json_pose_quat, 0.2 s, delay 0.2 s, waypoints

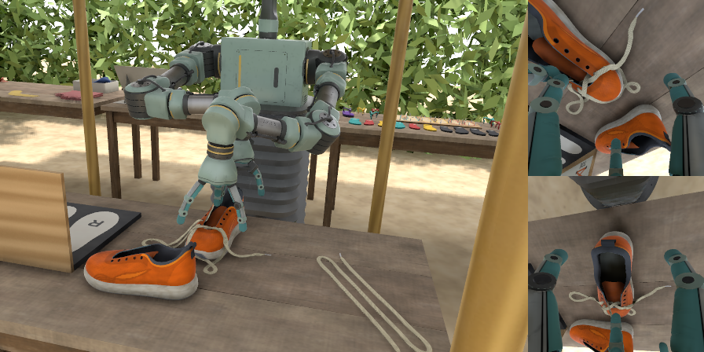R 405 1 117, 0 -9 -100, 61 79 -7, 142, tips 0 -82 146, 71 41 147, -70 40 148. L 578 8 115, -1 -9 -100, 29 95 -8, 142, tips 0 81 147, 70 -41 147, -71 -41 146. Base. Camera 1478 313 535, -93 -19 -32, -22 97 5
{"right": {"position": [0.405, 0.001, 0.117], "rotation": [0.017, 0.322, 0.946, -0.044], "gripper": 0.142, "thumb": [0.000, -0.082, 0.146], "index": [0.071, 0.041, 0.147], "middle": [-0.070, 0.040, 0.148]}, "left": {"position": [0.578, 0.008, 0.115], "rotation": [0.002, 0.148, 0.988, -0.043], "gripper": 0.142, "thumb": [0.000, 0.081, 0.147], "index": [0.070, -0.041, 0.147], "middle": [-0.071, -0.041, 0.146]}, "base": [0.000, 0.000, 0.000]}

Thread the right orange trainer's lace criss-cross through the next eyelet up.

{"right": {"position": [0.407, 0.012, 0.127], "rotation": [0.019, 0.322, 0.945, -0.050], "middle": [-0.084, 0.048, 0.139]}, "left": {"position": [0.576, 0.018, 0.125], "rotation": [0.000, 0.152, 0.987, -0.044], "thumb": [0.000, 0.082, 0.146], "index": [0.082, -0.046, 0.141]}}
